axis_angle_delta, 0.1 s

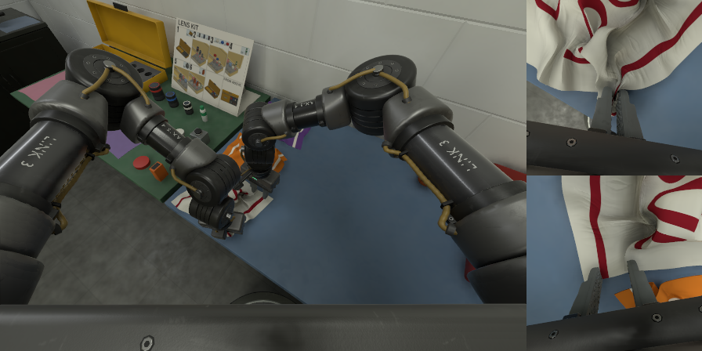R 493 10 823, 1 1 -100, 56 83 1, 34. L 369 101 817, 17 -3 -98, -19 -98 -1, 8. Base. Head 0 54. Camera 123 0 1432, 58 0 -81, 0 -100 0

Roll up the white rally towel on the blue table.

right position: -0.4 -0.7 0.1; rotation: 0.23 -0.23 -0.94 2.1; gripper: 4.4
left position: 0.1 0.0 -0.2; rotation: -0.99 -0.01 0.12 0.1; gripper: 0.8
base: 0.0 0.0 0.0
